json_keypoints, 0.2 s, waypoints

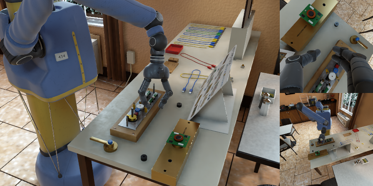R 754 1 144, 20 -31 -93, -63 -76 12, 35, tips 0 -29 176, 15 28 178, -15 28 178. Base. Camera 1390 -781 816, -58 63 -52, 74 67 -1
{"arm": {"points": [729.6, 38.4, 254.9, 771.0, 21.8, 140.2, 736.1, -20.4, 146.9], "thumb": [0.0, -29.3, 176.4], "index": [15.2, 28.5, 177.7], "middle": [-15.2, 28.2, 177.8]}, "base": [0.0, 0.0, 0.000]}

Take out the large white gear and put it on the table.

{"arm": {"points": [665.8, 58.6, 251.0, 715.4, 40.9, 139.7, 687.1, -5.8, 148.2], "thumb": [0.0, -30.0, 176.6], "index": [15.2, 28.8, 177.8], "middle": [-15.2, 28.4, 177.9]}}
